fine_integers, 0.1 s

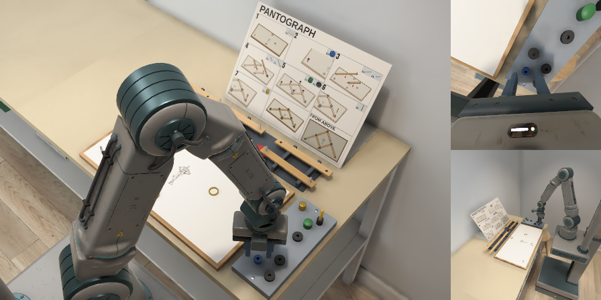R 366 -130 864, 0 0 -100, 57 -82 0, 35. Camera -96 -452 1853, 49 44 -76, 65 -76 -2
36579,-13011,86367,29961,9448,4,3497

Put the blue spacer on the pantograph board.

36579,-13007,85661,29959,9437,11,3497
